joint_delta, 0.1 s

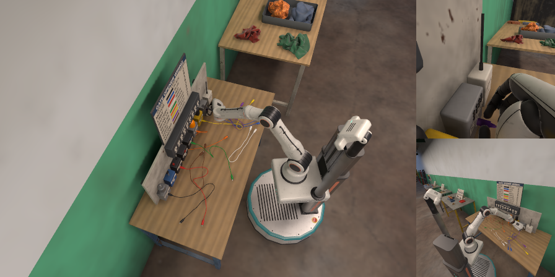R joints 39 37 94 -80 36 135, 595 -548 45, 46 -21 -86, -41 -91 0, 6, tips 23 47 155, 25 85 157, 9 64 90, -15 61 79, -32 59 72. Torso joints 466. Base. Camera 560 721 1819, 2 -50 -87, -100 5 -5

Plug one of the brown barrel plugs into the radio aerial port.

R500493507501500499513t501492500i498511499m500499508r501496510l501499506 B500500500
